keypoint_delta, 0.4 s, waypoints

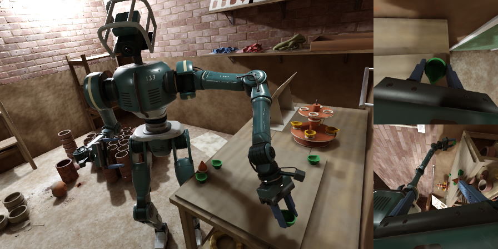R -372 472 786, 97 -11 -21, 3 94 -35, 110. L 236 558 440, 27 88 -39, -81 -1 -59, 48. Base. Camera 655, -6 43 90, 99 13 0

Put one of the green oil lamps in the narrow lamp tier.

R500500500 L566464599558501523507501552 B500500500
